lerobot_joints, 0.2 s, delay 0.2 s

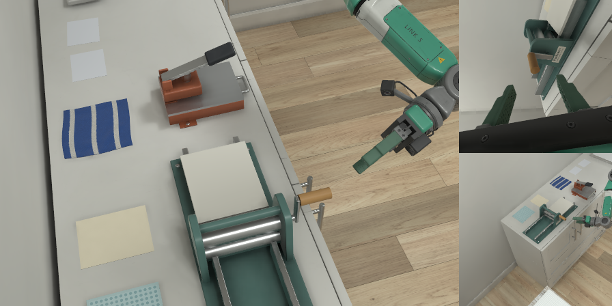R joints 17 85 -123 130 -9 -93 0, 425 290 944, 91 32 -25, -9 -45 -89, 64. Torso joints 201. Camera 781 843 1741, -13 -62 -77, -97 25 -5
{"j1.pos": 17.0, "j2.pos": 84.9, "j3.pos": -123.2, "j4.pos": 129.7, "j5.pos": -9.4, "j6.pos": -93.4, "j7.pos": -0.2, "grip.pos": 58, "t1.pos": 200.7}

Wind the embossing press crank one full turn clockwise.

{"j1.pos": -2.6, "j2.pos": 84.4, "j3.pos": -128.9, "j4.pos": 114.9, "j5.pos": -3.2, "j6.pos": -114.0, "j7.pos": -22.3, "grip.pos": 44, "t1.pos": 200.2}
